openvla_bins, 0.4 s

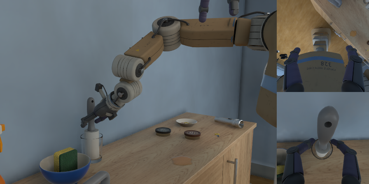R -169 109 1012, -59 49 64, 66 -15 73, 44, tips 0 -30 146, 0 30 146. L 158 -161 574, 0 99 16, -15 -16 98, 126, tips 0 75 146, 0 -74 147. Camera 415, 0 -99 -16

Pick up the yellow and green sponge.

138 123 117 128 128 128 152 128 115 128 128 142 128 128 128 128 128 128 128 255 128 128 128 128 128 128
